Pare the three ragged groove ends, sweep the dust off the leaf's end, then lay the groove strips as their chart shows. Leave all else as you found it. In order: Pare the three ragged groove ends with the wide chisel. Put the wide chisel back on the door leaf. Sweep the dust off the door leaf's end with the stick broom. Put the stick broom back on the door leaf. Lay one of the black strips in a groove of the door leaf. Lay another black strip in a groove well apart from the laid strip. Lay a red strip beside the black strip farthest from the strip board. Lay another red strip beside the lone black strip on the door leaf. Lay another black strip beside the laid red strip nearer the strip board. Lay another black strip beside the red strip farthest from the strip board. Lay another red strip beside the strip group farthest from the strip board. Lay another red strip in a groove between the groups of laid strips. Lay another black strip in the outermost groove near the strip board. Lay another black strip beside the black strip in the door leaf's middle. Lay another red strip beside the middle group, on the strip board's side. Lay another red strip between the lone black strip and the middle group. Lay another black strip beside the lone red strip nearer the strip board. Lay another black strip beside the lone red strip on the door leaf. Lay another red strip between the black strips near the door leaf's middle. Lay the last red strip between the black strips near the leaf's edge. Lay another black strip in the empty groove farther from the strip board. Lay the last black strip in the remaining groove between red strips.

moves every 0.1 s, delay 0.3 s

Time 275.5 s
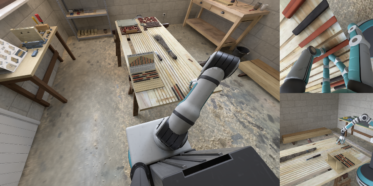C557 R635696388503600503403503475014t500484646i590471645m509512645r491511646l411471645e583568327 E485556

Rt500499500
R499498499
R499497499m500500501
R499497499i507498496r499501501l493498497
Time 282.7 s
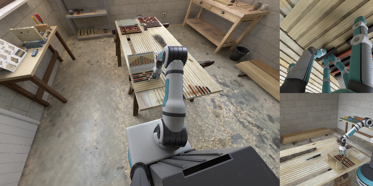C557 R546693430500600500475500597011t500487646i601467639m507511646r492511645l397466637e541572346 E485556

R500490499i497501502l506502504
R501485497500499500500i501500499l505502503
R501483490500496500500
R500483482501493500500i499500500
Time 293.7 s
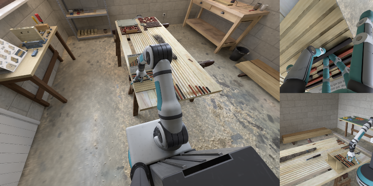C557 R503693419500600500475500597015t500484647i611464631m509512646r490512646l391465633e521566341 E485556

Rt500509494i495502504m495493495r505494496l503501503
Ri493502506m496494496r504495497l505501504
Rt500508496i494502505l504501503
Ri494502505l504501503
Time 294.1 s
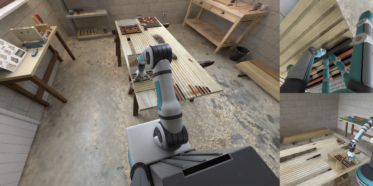C557 R503693419500600500475500597013t500486646i610464632m508511646r491511645l392465634e521567341 E485556

Rl504501503
hold
R501498499
R501496499
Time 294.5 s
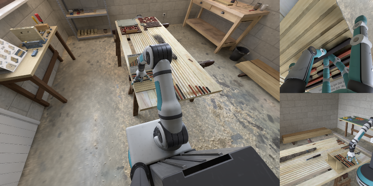C557 R503693419500600500475500597011t500486646i603467638m507511645r492511645l397466638e521567341 E485556

R501490499
R503484498500499500500m498494497r502495498
R513482496500497500500
R525483492500493500500
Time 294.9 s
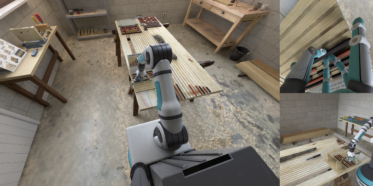C557 R503693419500600500475500597011t500486646i600467640m507511645r492511645l400467640e521566341 E485556

R538485488501489499500
R548489485501487499500m498493497r501494497
R551494484501485499500
R550497485501483499500
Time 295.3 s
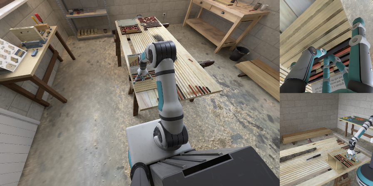C557 R509686417500600500470500595011t500486646i600467640m507511645r492511645l400467640e524561337 E485556

R546499485501482498500
R544500485501482498500
R543501486501481498500
R544502486501481499500
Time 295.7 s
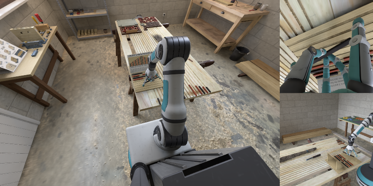C557 R527683411501600502452499588011t500486646i600467640m507511645r492511645l400467640e533554332 E485556

R543502486501481499500m499493497
R543502486501481498500
R543503486501481498500
R543502486501481498500
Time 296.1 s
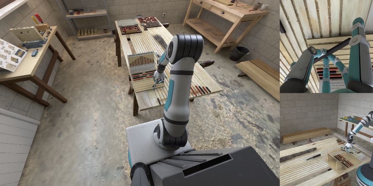C557 R548684405502600504427498568011t500486646i600467640m507511645r492511645l400467640e541551328 E485556

R543502486501481498500
R543502486501481498500
R543502486501481499500
R543502486501481499500
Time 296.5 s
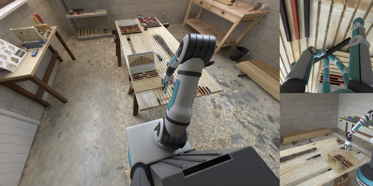C557 R567685399502600506410499545011t500486646i600467640m508510646r492511645l400467640e549550325 E485556

R543502486501481498500m500493497r500494497
R543502486502481498500
R543502486502481498500
R541503486501482498500
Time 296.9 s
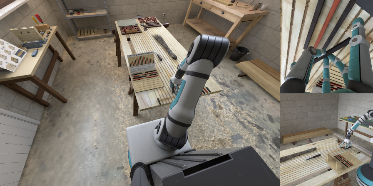C557 R586687393501600508401500517011t500486646i600467640m508510646r492511645l400467640e558550323 E485556

R535505488501484499500
R528507491501487499500
R516508494500493499500
R506507497500497499500
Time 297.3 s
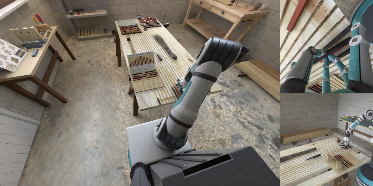C557 R604688387501599511401502489011t500486646i600467640m508510646r492510645l400467640e566552320 E485556

hold
hold
hold
hold
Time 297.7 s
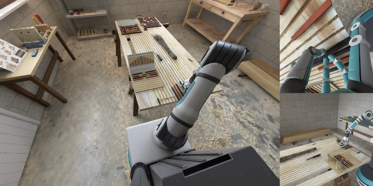C557 R612692384500599511403503476011t500486646i600467640m508510646r492510645l400467640e571555321 E485556

hold
R499499499
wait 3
R498501499r499494497
R497503499500501500500
R497504499
